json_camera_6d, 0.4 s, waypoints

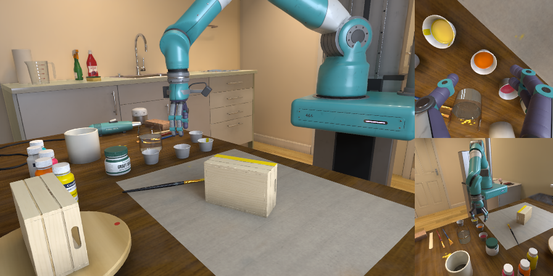R -72 -28 774, 4 96 27, -19 27 -94, 67, tips 0 -42 122, 10 40 123, -10 40 123. Camera 994, -3 -96 -27
{"arm": {"position": [-0.072, -0.028, 0.774], "rotation": [0.982, 0.014, -0.189, -0.186, 0.271, -0.945], "gripper": 0.067, "thumb": [0.000, -0.042, 0.122], "index": [0.010, 0.040, 0.123], "middle": [-0.010, 0.040, 0.123]}}

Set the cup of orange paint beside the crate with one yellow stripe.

{"arm": {"position": [-0.072, -0.015, 0.777], "rotation": [0.982, 0.016, -0.186, -0.183, 0.269, -0.946], "gripper": 0.064, "thumb": [0.000, -0.037, 0.122], "index": [0.010, 0.038, 0.123], "middle": [-0.010, 0.038, 0.123]}}
